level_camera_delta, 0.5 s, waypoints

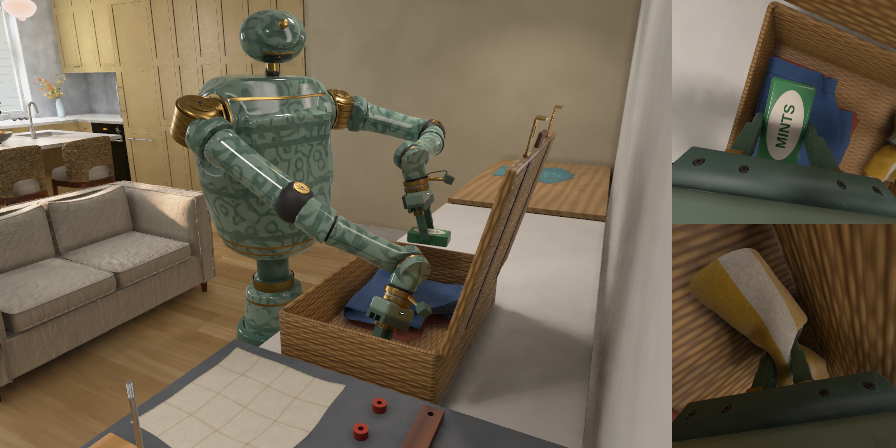R 76 586 907, -39 85 -36, -58 -53 -62, 18. L 245 419 1243, 23 97 -10, -40 0 -92, 54. Base. Camera 1405, 0 30 95, 100 1 0

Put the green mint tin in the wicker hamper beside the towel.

R501500503500499500510 L500500500500500500487 B500500500
